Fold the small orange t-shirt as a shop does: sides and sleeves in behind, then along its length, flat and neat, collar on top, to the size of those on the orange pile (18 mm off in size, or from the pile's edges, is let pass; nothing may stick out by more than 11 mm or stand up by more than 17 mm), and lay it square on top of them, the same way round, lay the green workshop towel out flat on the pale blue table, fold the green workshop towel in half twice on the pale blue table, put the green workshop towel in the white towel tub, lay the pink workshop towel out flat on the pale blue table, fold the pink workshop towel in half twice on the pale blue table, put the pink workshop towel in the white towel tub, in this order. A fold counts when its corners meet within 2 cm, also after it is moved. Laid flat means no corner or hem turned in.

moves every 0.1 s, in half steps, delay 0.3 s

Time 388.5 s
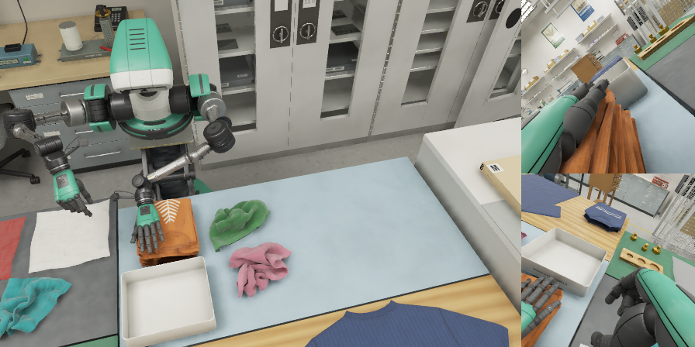C546 R364760468530595500525492404027t515518624i515576626m506544574r490540566l478539559e284740549 L400813471513586451478551583029t555396574i527357597m504347602r483355598l460377585e462755548

L500518500
L500520500
L500520500
L500520500
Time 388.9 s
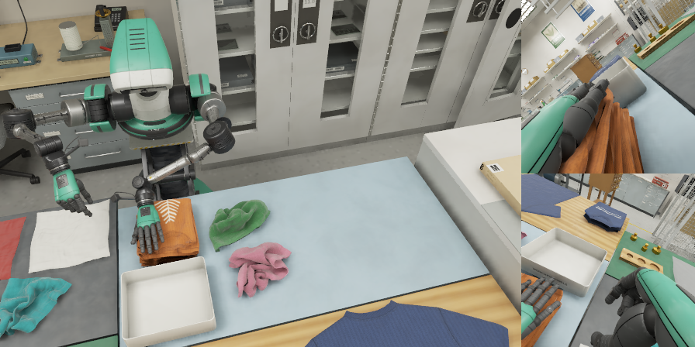C546 R364760468530595500525492404027t515518624i515576626m506544574r490540566l478539559e284740549 L400815471513586451478551583029t555396574i527357597m504347602r483355598l460377585e462757548

L500520500e495504498
Re499498503 L500516500
L502512499
hold
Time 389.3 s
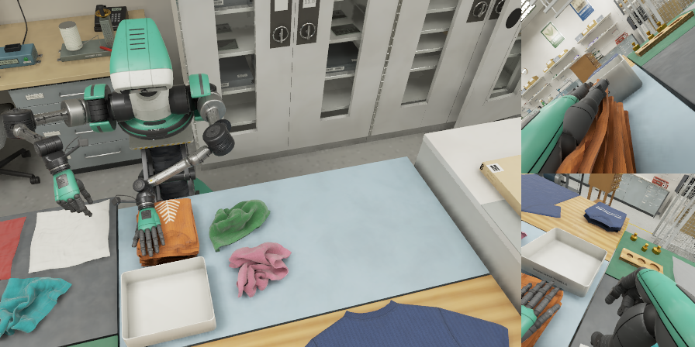C546 R365760468530595500525492404027t515518624i515576626m506544574r490540566l478539559e284740549 L399819471513586451478550584029t555396574i527357597m504347602r483355598l460377585e461759548

hold
hold
L500502500
hold
